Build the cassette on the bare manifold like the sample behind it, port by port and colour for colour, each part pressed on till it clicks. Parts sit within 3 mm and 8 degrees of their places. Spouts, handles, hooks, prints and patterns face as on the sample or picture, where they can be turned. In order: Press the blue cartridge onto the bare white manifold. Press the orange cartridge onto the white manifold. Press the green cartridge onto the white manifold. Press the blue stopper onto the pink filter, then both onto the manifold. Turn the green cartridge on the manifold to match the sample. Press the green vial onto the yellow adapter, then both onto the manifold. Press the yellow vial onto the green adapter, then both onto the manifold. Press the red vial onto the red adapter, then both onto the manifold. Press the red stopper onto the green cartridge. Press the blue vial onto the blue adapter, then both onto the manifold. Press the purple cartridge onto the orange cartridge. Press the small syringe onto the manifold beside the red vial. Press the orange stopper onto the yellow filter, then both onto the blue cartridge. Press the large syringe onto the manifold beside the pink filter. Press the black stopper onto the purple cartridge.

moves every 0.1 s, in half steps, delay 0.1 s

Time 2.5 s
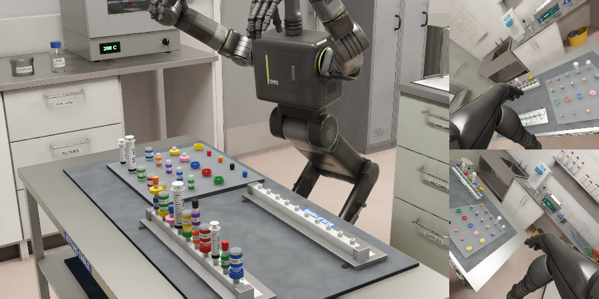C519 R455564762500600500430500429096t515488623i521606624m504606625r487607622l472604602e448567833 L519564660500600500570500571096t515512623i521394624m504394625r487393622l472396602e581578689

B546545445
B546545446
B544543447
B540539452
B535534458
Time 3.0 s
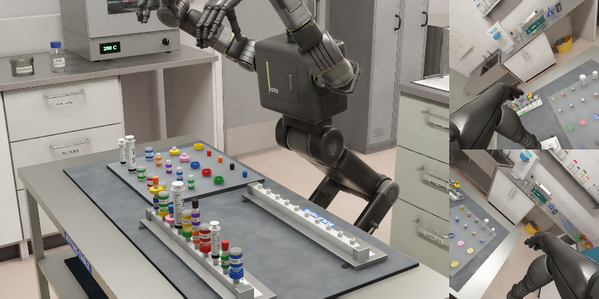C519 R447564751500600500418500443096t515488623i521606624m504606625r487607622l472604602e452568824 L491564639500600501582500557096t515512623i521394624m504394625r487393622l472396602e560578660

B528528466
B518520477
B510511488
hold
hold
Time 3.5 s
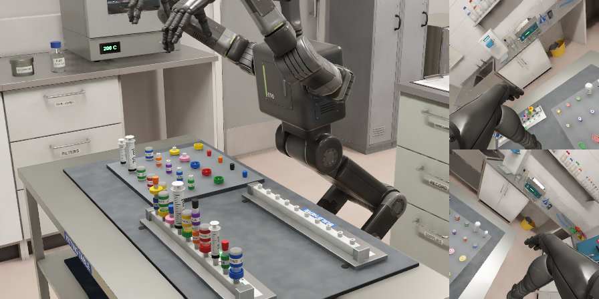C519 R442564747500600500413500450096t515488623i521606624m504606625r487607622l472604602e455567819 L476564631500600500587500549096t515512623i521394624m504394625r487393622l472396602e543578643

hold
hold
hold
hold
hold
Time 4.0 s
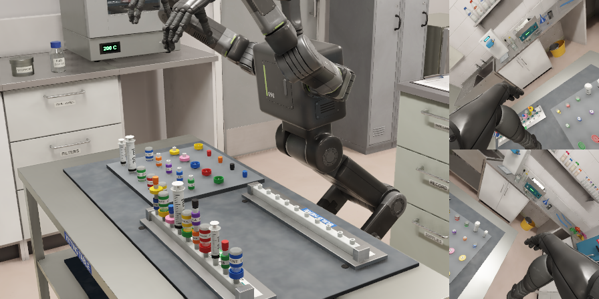C519 R442564747500600500413500450096t515488623i521606624m504606625r487607622l472604602e454567818 L476564632500600500587500550096t515512623i521394624m504394625r487393622l472396602e543578643

hold
hold
hold
hold
Lr500502500
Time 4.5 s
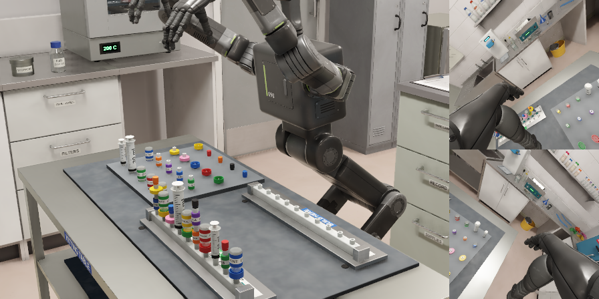C519 R442564748500600500413500450096t515488623i521606624m504606625r487607622l472604602e454567818 L476564632500600500587500550096t515512623i521394624m504394625r487393622l472396602e543578643

Li501500500m501500500r500520501l501508504
Li502500500r501551487l503537506
Li502500500m502500500r502561457l507561486
Lr502540448l506552460
Lr502514464l504525456
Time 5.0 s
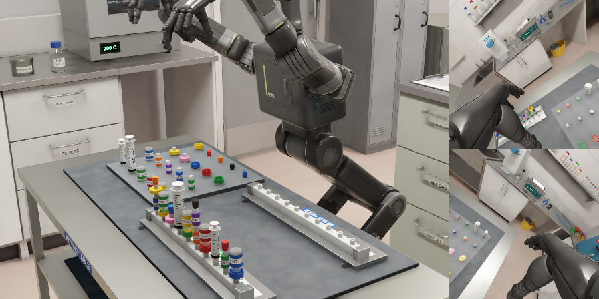C519 R442564748500600500413500450096t515488623i521606624m504606625r487607622l472604602e454567818 L476564632500600500587500550096t515512623i523395624m506394625r489456593l477450599e543578643

Lr501501488l500503475
Lr500500498l500500492
R502498504 L501500502t500498501i500506501m500503500r500499496l500499495
R500498513 L500506504500504500500t500492501i500511501m500508500
R497498529e506500529 L499516507500510500500t500489501i501514501m500512500e510512488
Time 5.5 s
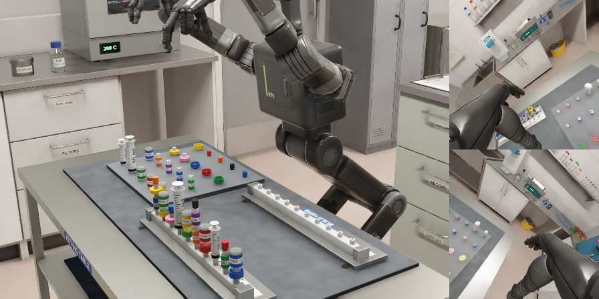C519 R442564748500600500413500450096t515488623i521606624m504606625r487607622l472604602e454568819 L476564632500600500587500549095t515509624i523401625m506397625r490460567l478461560e543578643

R492498554e516498557 L497536513500518500500t500488501i501512500m500512500e524522477
R489498580e523498580 L496554518500528500500t500488500i500511500m500512500e533532472
R486498599e533504595 L493568522500534500500t500488500i500511500m500512500e527548470
R482496610e539508599 L490576525500538500500t500488500i500511500m500512500e519556472
R480498616e532522589 L489582523500540500500t500489500i500505500m500512500
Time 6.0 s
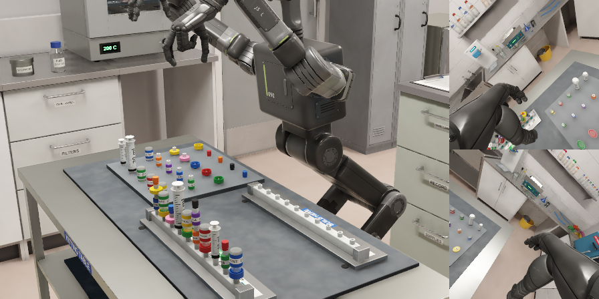C519 R438564768500600500413500450096t515488623i521606624m504606625r487607622l472604602e461568839 L474579636500600499596500526056t515490625i524421626m506418625r490460566l478461560e549588637

R480498616e524530573 L489580523501540502500t500491500i500505500m500505500
R481498613 L489580523503540501500t500497500m500504500
R481498608 L489582523502540499500t500497500
R485498593 L491580522500540500500t500496499i500503499m500504499
R488498578 L491580522500540500500t500499500i500501500m500501500
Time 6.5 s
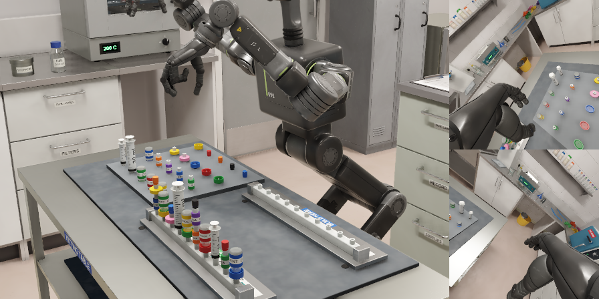C519 R433564796500600500413500450096t515488623i521606624m504606625r487607622l472604602e466577855 L471600642500600500600500491040t515481624i524426625m506426625r490460566l478461560e552603633

R493496553 L490578521500540500500
R498496530 L490580521500540500500t500501500i500499500
R500498513 L490582521500540500500
L491582522502540499500
L491580522501540502500
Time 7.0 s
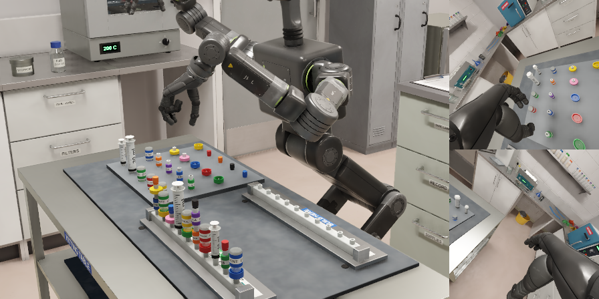C519 R431564804500600500413500450096t515488623i521606624m504606625r487607622l472604602e467579858 L468621648500600500590499456040t515481624i524426625m506426625r490460566l478461560e552615633

L491580522501540502500
L492578520500538500500
L492576520500538500500
L493568517500534500500
L494554514500526500500
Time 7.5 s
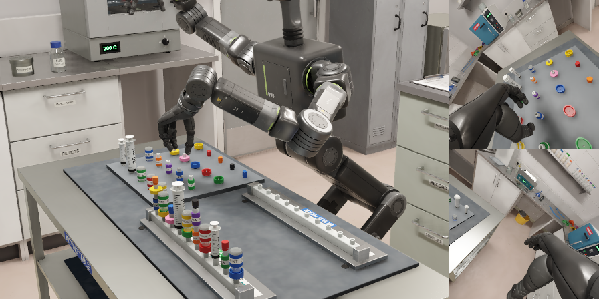C519 R431564804500600500413500450096t515488623i521606624m504606625r487607622l472604602e467579858 L465642653500600500570500429040t515481624i524426625m506426625r490460566l478461560e549626635

L497536508500516500500
L500524504500510500500
L501512502
L503504501
hold
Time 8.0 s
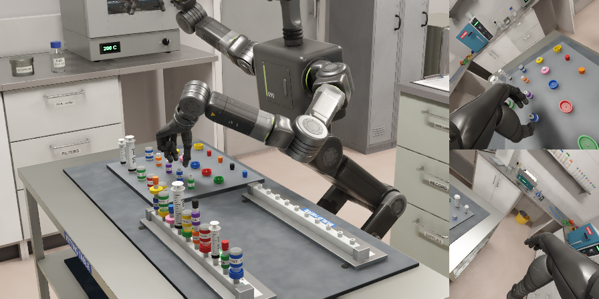C519 R431564804500600500413500450096t515488623i521606624m504606625r487607622l472604602e467579858 L464648654500600500564500423040t515481624i524426625m506426625r490460566l478461560e548628636

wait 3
R504496500 L504496500
R506494499
hold
L502496499
hold
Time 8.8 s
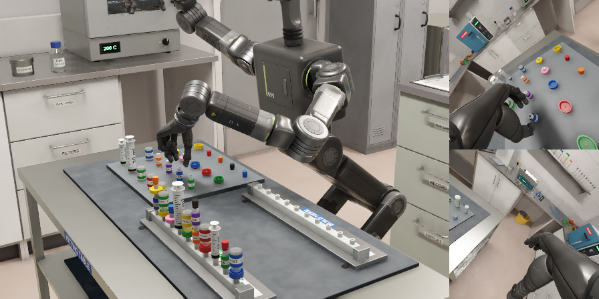C519 R432564804500600500413500450096t515488623i521606624m504606625r487607622l472604602e467579857 L464647654500600500564500423040t515481624i524426625m506426625r490460566l478461560e548628636

hold
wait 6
L504512498t500495500i500504500m500505500
L504526498
L504538498i500504500m500505500
L502538499t500497500i500504500m500505500
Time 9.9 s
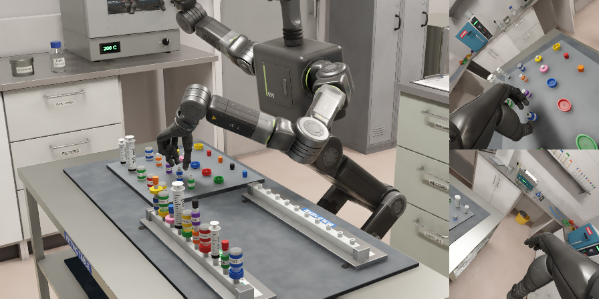C519 R432564804500600500413500450096t515488623i521606624m504606625r487607622l472604602e467579857 L464652654500600500564500423031t515476624i524430625m506431625r490460566l478461560e549631636

L502532499t500497500i500504500m500505500
L502516499t500497500i500504500m500505500
L502506499t499496500i500504500m500505500
Lt499496500i500504500m500505500
Lt500496500i500504500m500505500
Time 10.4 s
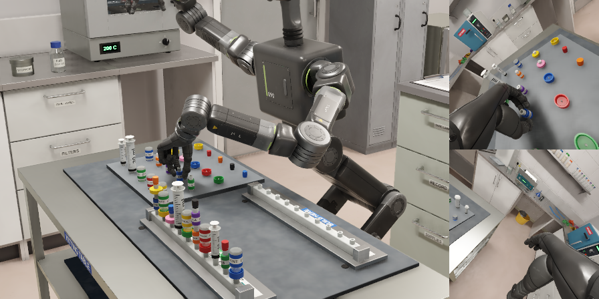C519 R432564804500600500413500450096t515488623i521606624m504606625r487607622l472604602e467579857 L464657654500600500564500423020t515472624i524436625m506438625r490460566l478461560e550633637

Lt500496500i500504500m500505500
Lt500496500i500504500m500505500
Lt500501500i500505500m500500499
Li500505500
L503490501i500505500
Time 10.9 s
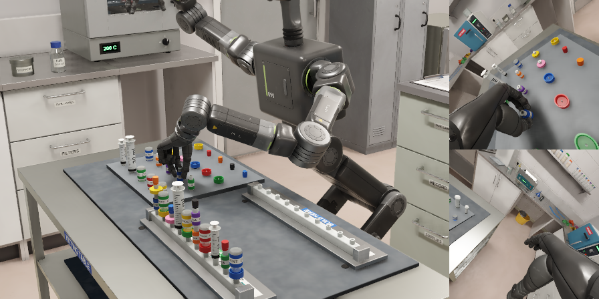C519 R432564804500600500413500450096t515488623i521606624m504606625r487607622l472604602e467579857 L464657654500600500564500423014t515471625i524443625m506441625r490460566l478461560e550633637

L503480501t500497500i499500500m500501500
L504468500500494500500t501489498i499502499m500504499r500500499l501500499
L509462495501484502500t502483495i499505497m500507497r500500497l501500497
L523460488501474502500t502484495i499508497m500507497
L541462479501466502500t501483494i498509496m499509496r500500497l501500497
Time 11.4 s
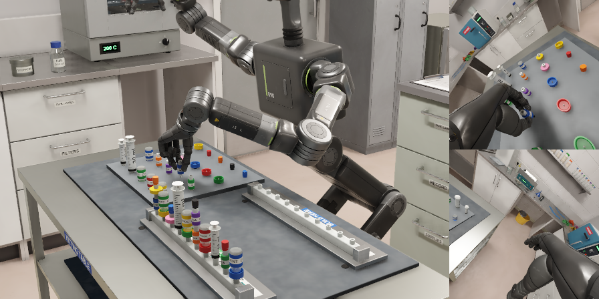C519 R432564804500600500413500450096t515488623i521606624m504606625r487607622l472604602e467579857 L466650653499600500571500430010t515467624i524443625m506442625r490460564l479461557e552631635

L555470472500462500500t502481493i497511496m499511495r500500497
L558476468501460502500r500500497l500500498
L560480467503460501500t502478491i498512495m500511494r500500497l500500498
L560482467503458501500t503475490i497514495m500513494r500500497l500500498
L561484469500458500500t503473489i497515494m500514493l500499498
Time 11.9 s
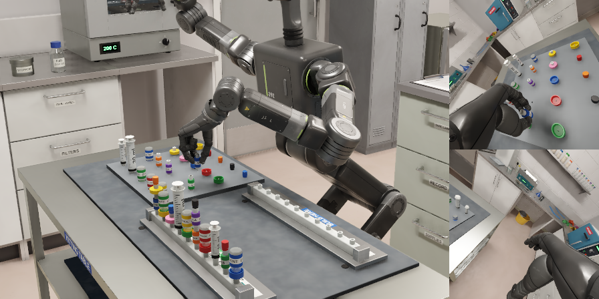C519 R432564804500600500413500450096t515488623i521606624m504606625r487607622l472604602e467579857 L480644645498600501591502459008t515466624i524444625m506442625r491460559l479460554e572628630

L561486469500460500500r500499498l500499498
L561488469500460500500t503473488
L561490469503460501500i496513494r499499498l500499499
L562490468501460502500
L562492468500460500500
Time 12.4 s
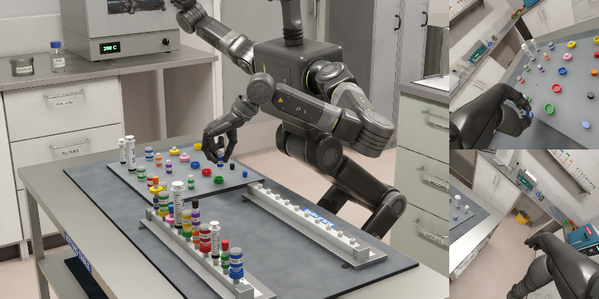C519 R432564803500600500413500450096t515488623i521606624m504606625r487607622l472604602e467579857 L495641637497600501600503494008t514467624i523445625m508442625r490459557l478459552e593623630

L561494469500460500500t505473489m497515492r500498499l500499499
L560496467501458502500
L558498468501460502500
L560500467500460500500
L555506472502464499500
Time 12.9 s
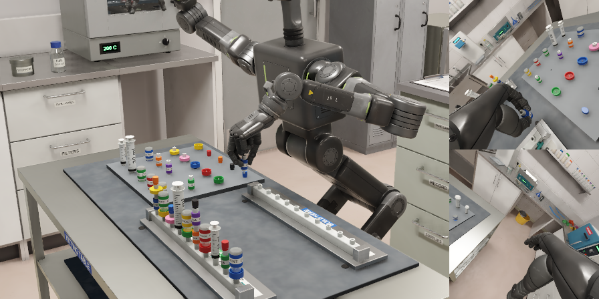C519 R432564804500600500413500450096t515488623i521606624m504606625r487607622l472604602e467579857 L511641629496600500595504530008t514466624i523444625m505443625r490457556l478458551e612612635

L546510476502468499500
L532514484500476500500
L518516491500486500500
L506516495
hold
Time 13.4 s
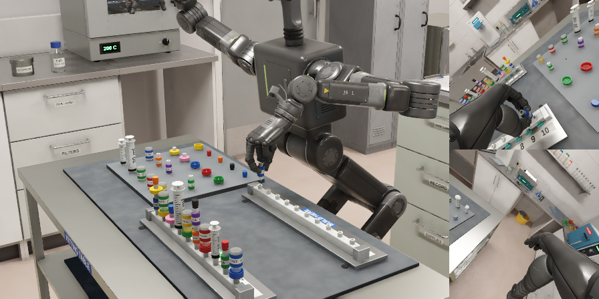C519 R432564804500600500413500450096t515488623i521606624m504606625r487607622l472604602e467579857 L518644625496600500588504547008t514466624i523444625m505443625r490457556l478458551e620604639

hold
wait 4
L498500501
hold
hold
L498498501
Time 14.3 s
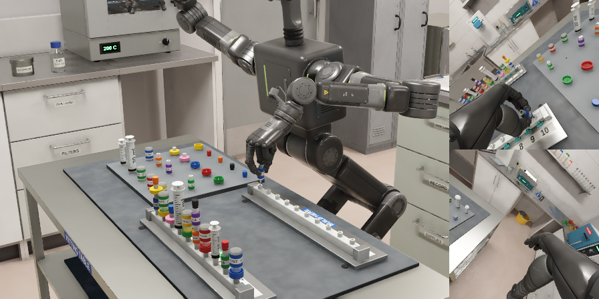C519 R432564804500600500413500450096t515488623i521606624m504606625r487607622l472604602e467579857 L518645625496600500588503547008t514466624i523444625m505443625r490457556l478458551e620605639

hold
hold
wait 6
L500502500500492500500
L497506499500488500500
L498506501500490500500
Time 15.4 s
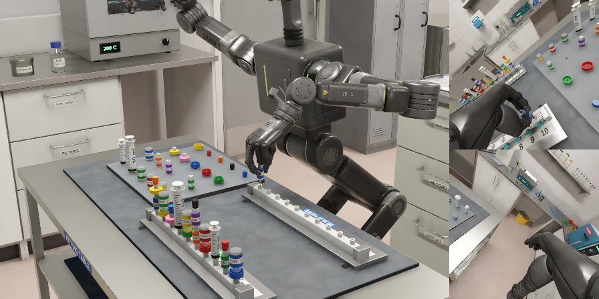C519 R432564804500600500413500450096t515488623i521606624m504606625r487607622l472604602e467579857 L518645625496600500587504549008t514466624i523444625m505443625r490457556l478458551e619605638

L500506500
L500506500
L500508500
L501514502501500497500
L503522501
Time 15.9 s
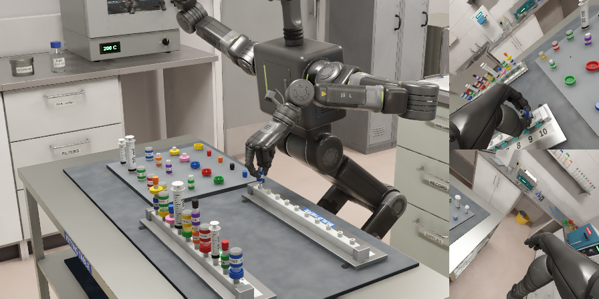C519 R432564804500600500413500450096t515488623i521606624m504606625r487607622l472604602e467579857 L517647625496600499585504552008t514466624i523444625m505443625r490457556l478458551e619606638

L503522501
hold
hold
hold
L502526499503502496500
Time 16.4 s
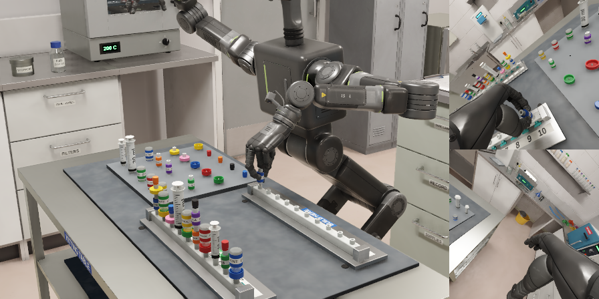C519 R432564804500600500413500450096t515488623i521606624m504606625r487607622l472604602e467579857 L518648625496600499585504552008t514467624i523445625m505443624r490457556l478458551e619605638

L502536499504504495500
L502542499t504472488m500513494
L502546499
L504540498504500494500
hold
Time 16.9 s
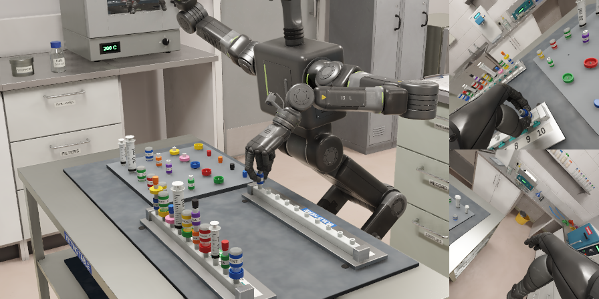C519 R432564805500600500413500450096t515488623i521606624m504606625r487607622l472604602e467579857 L517649625496600499586504551007t514466623i523445625m505442624r490457556l478458551e619606638

hold
L504526498504500498500
L502516499500500500500
L502504499500500500500
L500494500
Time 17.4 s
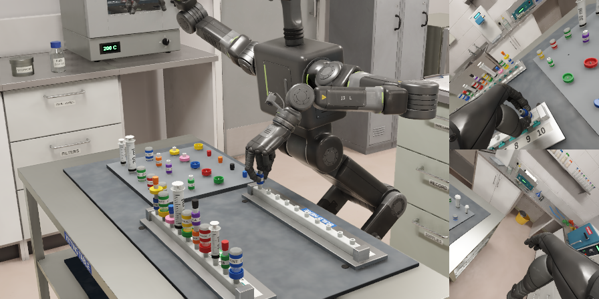C519 R432564804500600500413500450096t515488623i521606624m504606625r487607622l472604602e467579857 L517649625496600499586504551008t514466623i523444625m505442624r490457556l478458551e619605638

L500494500
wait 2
L500498500t503479492i499510496m501510495
Lt501493498i500504499m500504499
Lt500501500i500499500m499500500
Lt500501500i499499500m499499500
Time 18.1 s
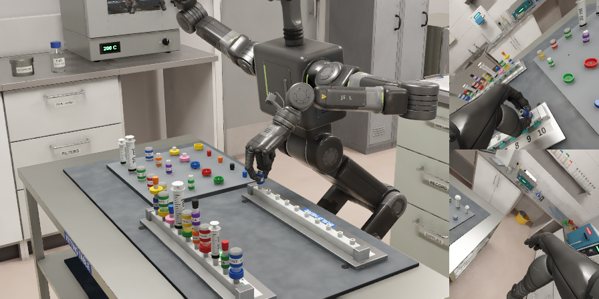C519 R432563804500600500413500450096t515488623i521606624m504606625r487607622l472604602e467579857 L517649625496600499586503551009t514467624i524444625m505442625r490457556l478458551e619605638

L500500500t500501500i499498500m500498500
L500498500t500502500i499498500m500498500
L500488500t500505500i500492500m500494500r500501501l500501501
L500474500t501511500i500486499m501487499r500501502
L498460501i501485500m501487500r500502506l500501504
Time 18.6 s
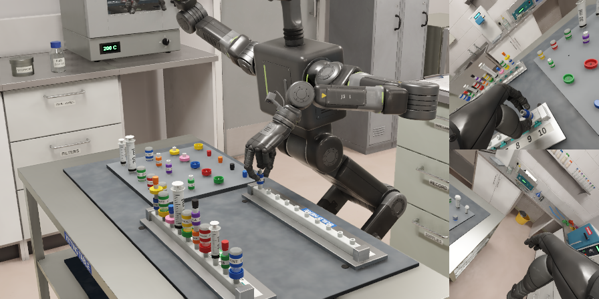C519 R432564804500600500413500450096t515488623i521606624m504606625r487607622l472604602e467579857 L517646625497600499586503551025t514474624i523434625m504434625r490458557l478459551e619605638

L494452505t501507500i501491500m502492500r500501504l501503505
L477456521l501502506
L457466535r500500502e433550469
L435476553e402562462
L421482565r500500502l500500502
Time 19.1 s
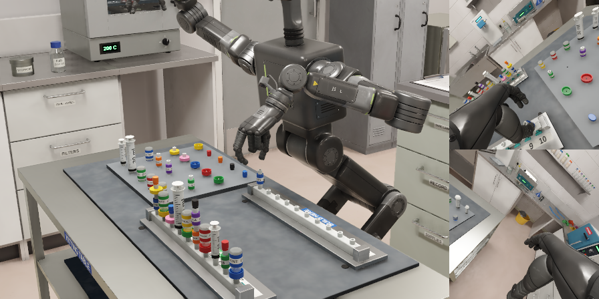C519 R432563804500600500413500450096t515488623i521606624m504606625r487607622l472604602e467579857 L510637632496600500586503551040t515481624i524425625m506426625r490459562l478461558e606615633

L415486571499500498500r500500502
L414488573r500500502
L416494572501500497500r500500502
L416496572
L416500572r500501501
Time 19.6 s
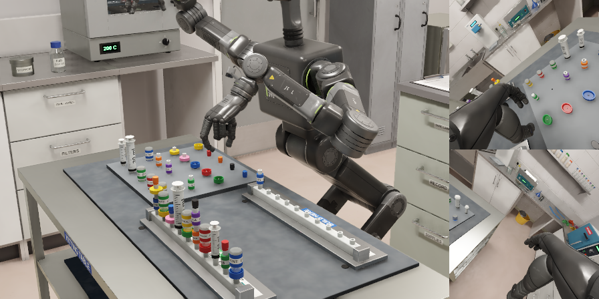C519 R432564804500600500413500450096t515488623i521606624m504606625r487607622l472604602e467579857 L488634650498600500586502551040t515481624i524425625m506426625r490459565l478461560e571625630

L417502574
L417506574r500500501
L419506571500500500500
L417510571e405496542
L419516571500500500500
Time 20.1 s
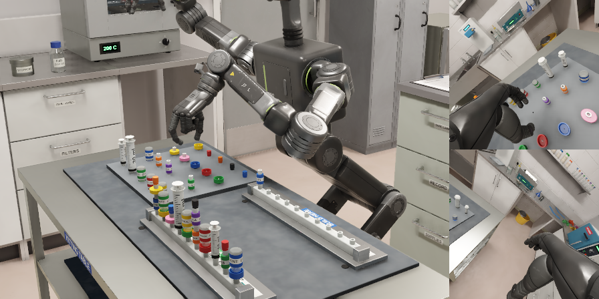C519 R432564804500600500413500450096t515488623i521606624m504606625r487607622l472604602e467579857 L468636667499600500586501551040t515481624i524425625m506426625r490460566l478461560e547626636

L420522568
L428528561500500500500
L442534550
L458538537500500500500
L479534520
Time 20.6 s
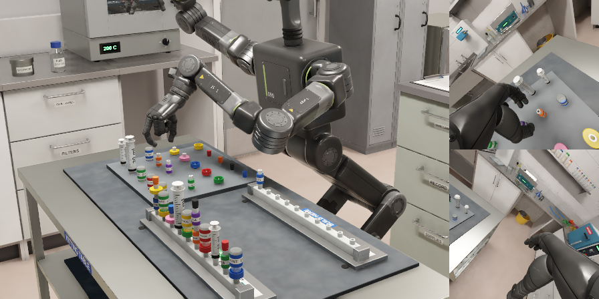C519 R431564804500600500413500450096t515488623i521606624m504606625r487607622l472604602e467579857 L448644683500600500586500551040t515481624i524425625m506426625r490460566l478461560e526628650

L493524508
L501512502
hold
hold
hold
hold
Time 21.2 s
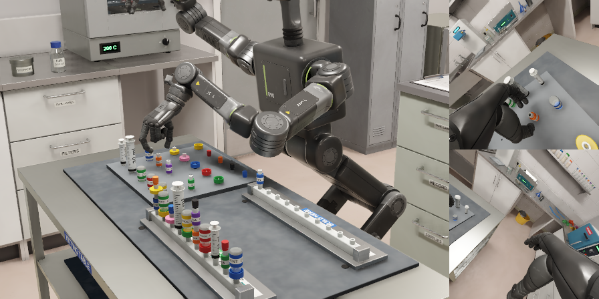C519 R432564804500600500413500450096t515488623i521606624m504606625r487607622l472604602e467579857 L447648684500600500586500551040t515481624i524425625m506426625r490460566l478461560e526630651

hold
L505496497
hold
hold
L504498498
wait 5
L500510500t500496500i500504500m500505500
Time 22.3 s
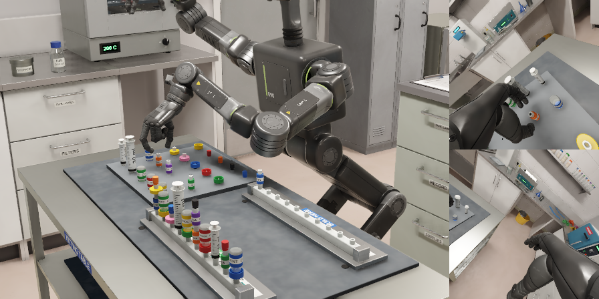C519 R432564804500600500413500450096t515488623i521606624m504606625r487607622l472604602e467579857 L447648684500600500586500551040t515481624i524425625m506426625r490460566l478461560e526630650

L499524498
L499538498i500504500m500505500
L501540497t500497500i500504500m500505500
L502530499i500504500m500505500e508510498
L503516501t500497500i500504500m500505500
